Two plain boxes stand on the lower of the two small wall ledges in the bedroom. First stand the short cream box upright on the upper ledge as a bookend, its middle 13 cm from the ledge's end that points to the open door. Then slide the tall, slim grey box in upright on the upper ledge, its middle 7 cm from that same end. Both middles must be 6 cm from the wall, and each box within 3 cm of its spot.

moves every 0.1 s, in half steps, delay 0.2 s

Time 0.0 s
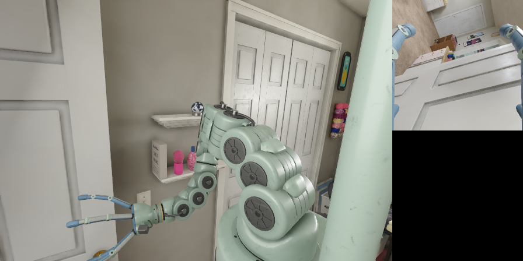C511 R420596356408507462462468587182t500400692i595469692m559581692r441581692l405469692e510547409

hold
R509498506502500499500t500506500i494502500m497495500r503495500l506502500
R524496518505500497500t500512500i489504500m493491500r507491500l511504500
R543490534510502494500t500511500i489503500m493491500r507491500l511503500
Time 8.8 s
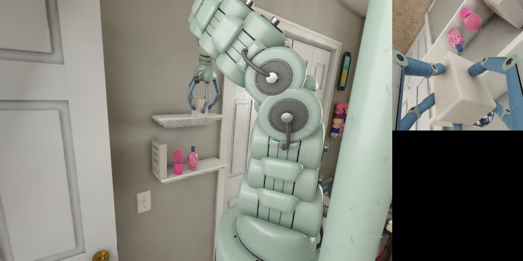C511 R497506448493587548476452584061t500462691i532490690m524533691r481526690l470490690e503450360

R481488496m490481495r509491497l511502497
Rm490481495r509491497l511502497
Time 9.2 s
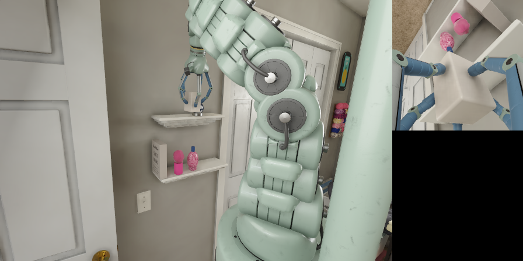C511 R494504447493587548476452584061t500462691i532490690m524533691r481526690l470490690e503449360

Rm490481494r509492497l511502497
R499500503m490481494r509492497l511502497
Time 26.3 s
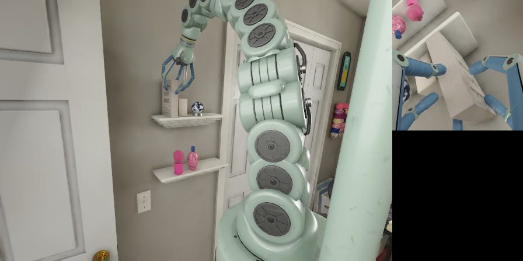C511 R470490456468580551457440567082t500459691i539487691m530542691r471540691l461487691e523442374

Rt500497500i503499500l497499500
R504500495t500492500i508497500m502503500r498503500l492497500
R510498486t500487500i513496500m506509500r494509500l487496500
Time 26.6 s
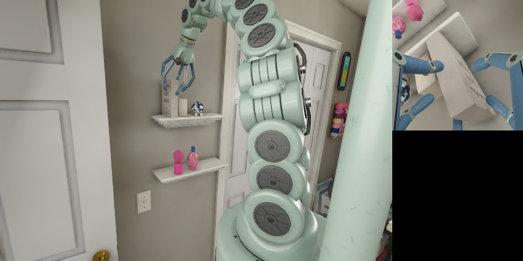C511 R470490456468580551457440567080t500457692i540487691m529539691r472538691l460487691e523442374

R519494474t500485500i515495500m509512500r491512500l485495500
R526492462m505508500r494508500
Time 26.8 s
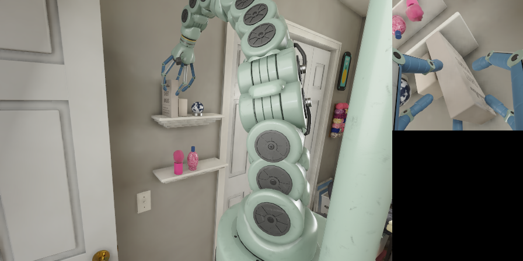C511 R471490455468580551457440567086t500452691i545485691m530541691r471540691l454485691e525442373

R532490451t500495500m502502500
R540488441
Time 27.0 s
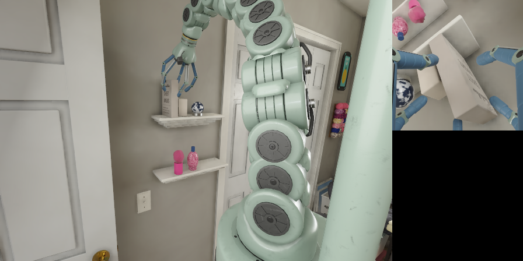C511 R474489451468580551457439567109t500440691i557482691m536550691r464549691l443482691e529440370

R543488434
R543488434
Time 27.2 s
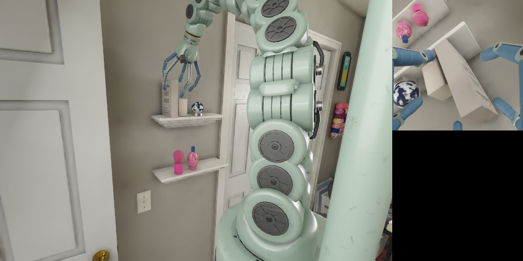C511 R478488445468579552458439567110t500439691i558481691m536550691r464549691l442481691e535439365

R538490440
R531490452
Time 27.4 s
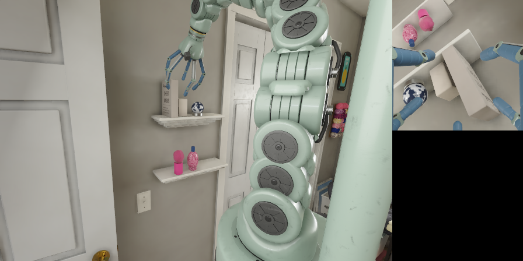C511 R481487439468579552458439567110t500439691i558481691m536550691r464549691l442481691e541437359

R522494464
R515496476
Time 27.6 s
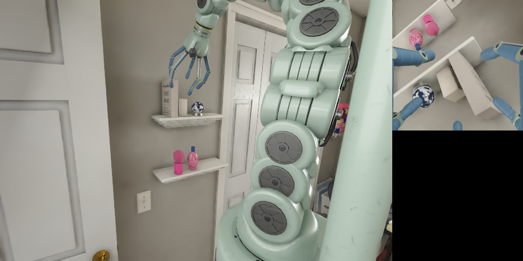C511 R485486433468579552458439567110t500439691i558481691m536550691r464549691l442481691e545437354

R509496487
hold
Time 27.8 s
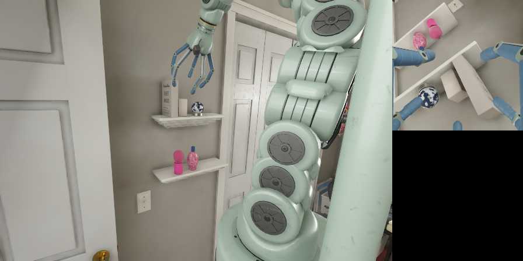C511 R488485429468579551457439567110t500439691i558481691m536550691r464549691l442481691e547436352

hold
hold
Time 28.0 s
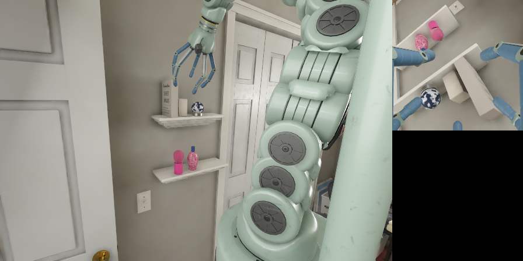C511 R488485429468580551457439567110t500439691i558481691m536550691r464549691l442481691e547436352

R500500500
hold
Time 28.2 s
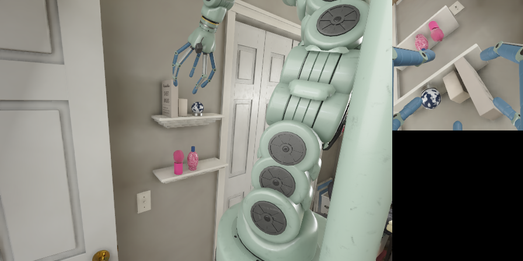C511 R488485429468580551457440567110t500439691i558481691m536550691r464549691l442481691e547436352

hold
hold
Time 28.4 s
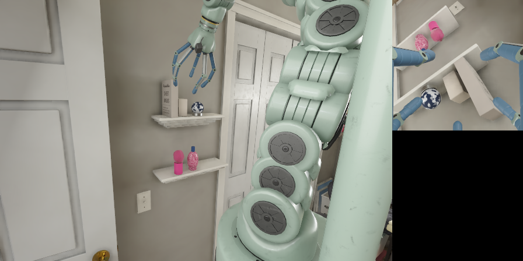C511 R488485429468580551457440567110t500439691i558481691m536550691r464549691l442481691e547436352

hold
hold
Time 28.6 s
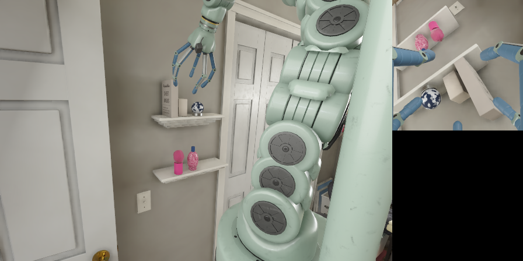C511 R488485429468580551457440567110t500439691i558481691m536550691r464549691l442481691e547436352

hold
hold
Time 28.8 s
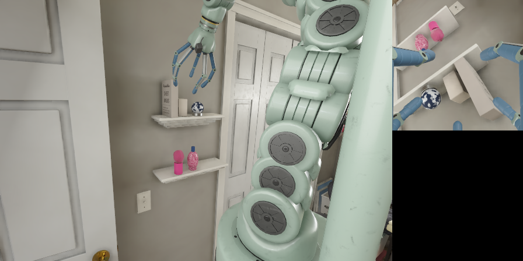C511 R488485429468580551457440567110t500439691i558481691m536550691r464549691l442481691e547436352

hold
hold
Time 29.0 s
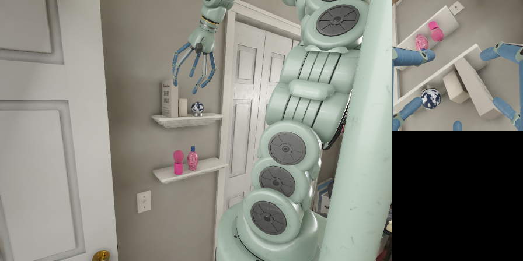C511 R488485429468580551457440567110t500439691i558481691m536550691r464549691l442481691e547436352

done
